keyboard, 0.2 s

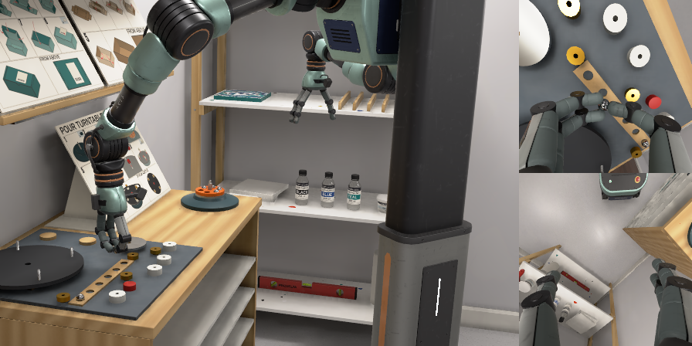R 183 368 2182, 0 100 0, -86 0 -51, 126, tips 0 -75 146, 12 74 147, -12 74 147. L -291 543 1405, 8 100 -5, 59 -9 -81, 4, tips 0 12 129, 12 -11 131, -12 -7 130. Base. Camera 595, 1 25 97, 100 -3 0

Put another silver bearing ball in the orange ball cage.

L> d12 r3 w43 q2 x4
